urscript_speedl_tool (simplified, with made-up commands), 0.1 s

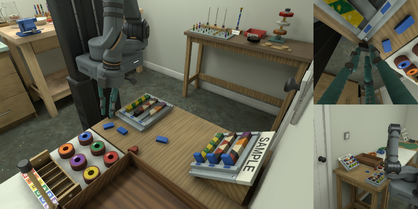R -207 504 634, -19 98 -9, 69 7 -72, 27. Base. Camera 531, -1 59 80, 100 1 0

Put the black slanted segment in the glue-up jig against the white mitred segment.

speedl(in_tool([-0.015, -0.009, -0.071, 0.00, 0.00, 0.00]), a=5)
rq_move(211)
set_base([0.000, 0.000, 0.00])
